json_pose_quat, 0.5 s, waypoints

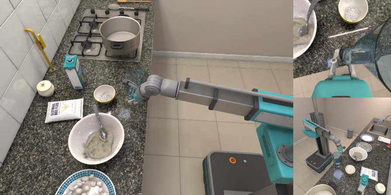R 213 817 132, 15 55 -82, 98 -20 5, 10. Camera -340 714 940, 58 3 -82, 6 -100 1
{"arm": {"position": [0.213, 0.817, 0.132], "rotation": [0.171, -0.734, -0.610, -0.244], "gripper": 0.010}}

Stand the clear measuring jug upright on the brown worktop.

{"arm": {"position": [0.213, 0.817, 0.078], "rotation": [0.174, -0.732, -0.610, -0.249], "gripper": 0.000}}
